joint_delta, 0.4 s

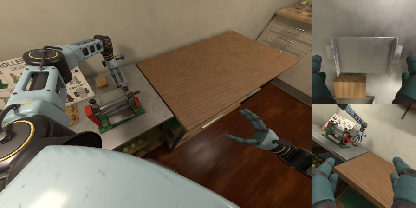R joints 80 80 -120 98 -164 -62 -73, 420 -228 135, 26 97 -1, 86 -23 45, 112, tips 18 -65 131, 19 65 131, -19 65 131, -19 -65 131. L joints 88 56 -104 51 -80 77 -134, 539 509 64, 0 0 -100, -61 -79 0, 112, tips 19 84 120, 19 -84 120, -19 -85 120, -19 84 120. Torso joints 713. Base. Head 23 56. Camera 119 28 561, 51 22 -83, 39 -92 0

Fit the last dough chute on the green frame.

Ri500500500m500500500r500500500 L477493501491504478498500t500500500i500500500m500500500r500500500 B500500500
